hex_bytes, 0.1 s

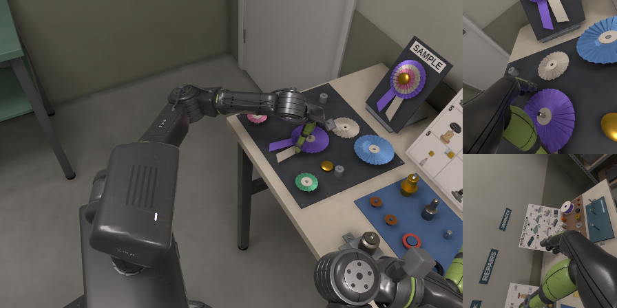R 357 545 253, 83 5 55, 51 31 -80, 96, tips 15 -12 123, 21 106 124, 4 106 125, -13 107 122, -28 104 102. L 220 945 857, 4 100 -1, -58 1 -81, 96, tips 16 21 118, 21 -111 122, 4 -116 120, -13 -116 116, -28 -113 96. Base. Camera 965, -1 77 64, 100 1 0

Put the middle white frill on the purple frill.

8008008008008008000008008008008008008008008008008008008008008008007FB80579A80D816800000800800800800800800800800800800800800800800800800800800
